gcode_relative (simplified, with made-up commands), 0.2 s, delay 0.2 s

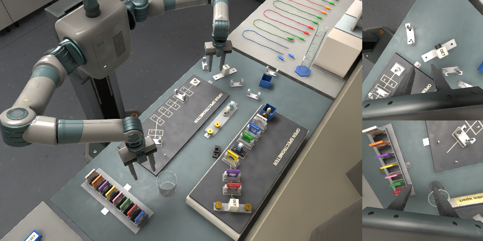R 610 -330 138, 13 -6 -99, 38 92 0, 67. L 481 358 84, -1 0 -100, 69 73 0, 48. Base. Camera 1043 -646 1243, -35 45 -82, 78 62 0

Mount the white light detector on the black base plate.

T1 G91 G1 X20.5 Y-31.9 Z-12.8 A0.7 B2.0 C5.1 S66.5
T2 G91 G1 X5.4 Y20.1 Z-5.4 A0.2 B-0.4 C5.8 S47.5
